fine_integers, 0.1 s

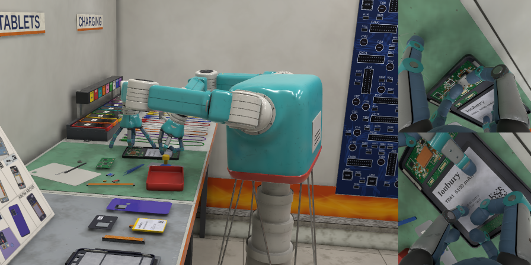R 409 53 820, 35 13 -93, -87 -31 -37, 6, tips 0 0 123, 19 0 91, 0 19 91, -19 0 91. L 541 51 821, -3 -1 -100, 35 -94 -1, 13, tips 0 13 112, 78 0 121, 0 -13 111, -84 0 118. Base. Camera -283 1464 1303, 35 -90 -25, -93 -38 4
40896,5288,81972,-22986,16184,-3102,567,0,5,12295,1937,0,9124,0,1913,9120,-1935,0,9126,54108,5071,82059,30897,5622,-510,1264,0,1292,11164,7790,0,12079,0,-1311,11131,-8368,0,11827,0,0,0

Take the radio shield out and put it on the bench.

40814,5013,80429,-23165,16334,-3004,714,0,-133,12420,1899,0,9174,0,1972,9149,-1897,0,9176,54187,4980,82034,30896,5614,-533,0,0,157,10306,7687,0,12144,0,347,9878,-8261,0,11895,1,0,0
